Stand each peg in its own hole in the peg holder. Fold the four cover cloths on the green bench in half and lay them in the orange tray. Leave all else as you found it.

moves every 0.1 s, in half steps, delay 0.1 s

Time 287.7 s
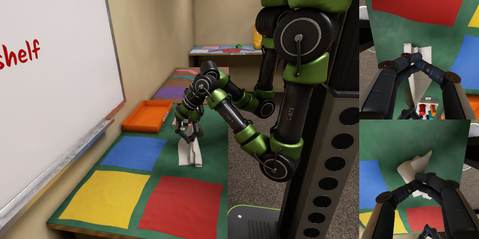C527 R512619477500600500597500476000t500497640i512501643m488503644e595615495 L503620436500600500402500517000t500502641i512497645m488497645e575615389

hold
R500498502 Lt500501501i500500499m500499500
R499498506 Lt500492497i500506497m500506497
R493496516 L500502502t500493497i500505497m500505497
R489494527 L498504502t500500499i500499500m500499500
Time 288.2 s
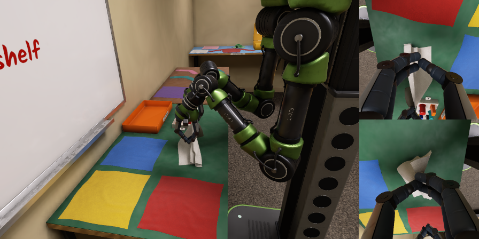C527 R512619478500600500597500476000t500497640i512501643m488503644e595615495 L503620436500600500402500517000t500506643i512495645m488495646e575615389

R483492536 L498506502t500507502i500494502m500494502
R481492545 L499508504t500508503i500494502m500494502
R480492547 L499508504t500508502i500493501m500493501
R480492547 L499508504t500504501i500497500m500497500
R485496542 L499508504t500503500i500496500m500496500
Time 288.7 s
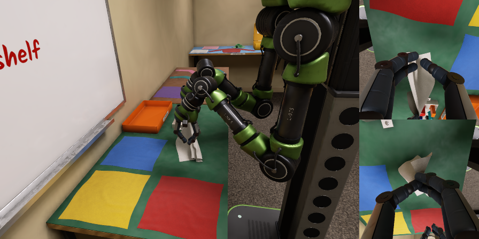C527 R508618485500600500597500476000t500497640i512501643m488503644e592614495 L503621436500600500402500517005t500512645i512490646m488490647e575615389

R494502536 L499508504t500502500
R506512525 L497510505t500503500i500497500m500497500
R519522514 L497508505m500498500
R528528504 L499508504t500503500i500497500m500497500
R534534499 L499508504
